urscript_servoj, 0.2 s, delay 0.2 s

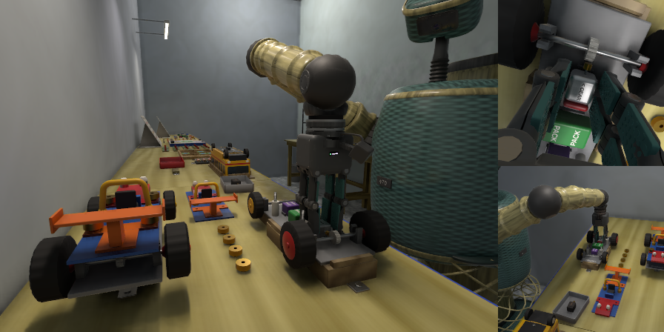R joints 121 2 75 102 -61 -72 -4, 539 262 71, 0 0 -100, 99 11 0, 32. Torso joints 402. Camera 758 681 246, -21 -96 -18, -98 21 0
servoj([2.1191, 0.0272, 1.3131, 1.7832, -1.0626, -1.2575, -0.0775])
rq_move(181)
set_torso([0.402])

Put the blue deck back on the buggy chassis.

servoj([2.1494, 0.0391, 1.3461, 1.7624, -1.0236, -1.3005, -0.0975])
rq_move(163)
set_torso([0.401])
